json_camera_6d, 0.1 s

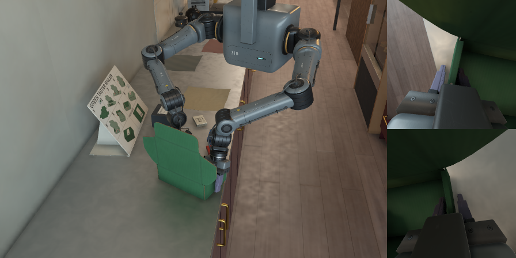R -108 149 1643, -18 95 26, -81 -30 50, 30. L 79 232 1533, -13 96 24, -82 -24 52, 30. Base. Camera 1063, -4 -83 -55
{"right": {"position": [-0.108, 0.149, 1.643], "rotation": [-0.553, 0.121, -0.825, -0.813, -0.297, 0.501], "gripper": 0.030}, "left": {"position": [0.079, 0.232, 1.533], "rotation": [-0.554, 0.126, -0.823, -0.822, -0.240, 0.516], "gripper": 0.030}, "base": [0.000, 0.000, 0.000]}

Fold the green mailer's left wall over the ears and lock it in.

{"right": {"position": [-0.104, 0.100, 1.629], "rotation": [-0.537, 0.122, -0.835, -0.825, -0.281, 0.490], "gripper": 0.030}, "left": {"position": [0.080, 0.210, 1.524], "rotation": [-0.549, 0.121, -0.827, -0.817, -0.283, 0.502], "gripper": 0.030}, "base": [0.000, 0.000, 0.000]}
